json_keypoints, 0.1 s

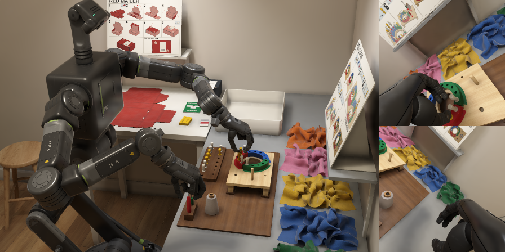R 457 -352 209, 0 0 -100, 98 18 0, 30, tips 15 24 124, 23 69 126, 6 69 125, -10 40 66, -21 39 59. L 561 54 144, 4 4 -100, -98 -17 -4, 21, tips 15 -29 124, 23 -65 125, 6 -65 125, -10 -41 65, -21 -39 59. Base. Camera 766 -1459 1039, -23 86 -46, 97 23 -5
{"right": {"points": [456.7, -351.4, 329.5, 432.3, -356.1, 209.5, 481.2, -347.0, 209.5], "thumb": [14.8, 24.5, 124.2], "index": [23.4, 68.9, 125.6], "middle": [6.3, 69.4, 125.4], "ring": [-9.8, 39.9, 66.0], "little": [-21.1, 38.8, 59.3]}, "left": {"points": [556.5, 50.0, 263.4, 540.9, 51.0, 142.7, 581.1, 58.0, 144.5], "thumb": [15.2, -29.0, 124.3], "index": [23.3, -64.8, 125.4], "middle": [6.3, -64.9, 125.3], "ring": [-9.7, -40.7, 65.4], "little": [-21.5, -39.1, 59.5]}, "base": [0.0, 0.0, 0.000]}

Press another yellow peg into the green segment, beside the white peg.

{"right": {"points": [456.1, -350.6, 330.0, 432.0, -355.3, 210.0, 480.5, -346.3, 210.0], "thumb": [15.0, 24.4, 124.2], "middle": [6.2, 68.8, 125.4], "ring": [-9.9, 39.8, 66.0], "little": [-21.6, 38.8, 59.4]}, "left": {"points": [517.6, 69.4, 260.5, 500.8, 71.9, 139.9, 542.2, 72.5, 141.3], "thumb": [15.2, -28.5, 124.3], "index": [23.3, -65.8, 125.4], "middle": [6.2, -65.0, 125.0], "ring": [-9.7, -40.7, 65.5], "little": [-21.5, -39.2, 59.6]}, "base": [0.0, -0.1, 0.000]}
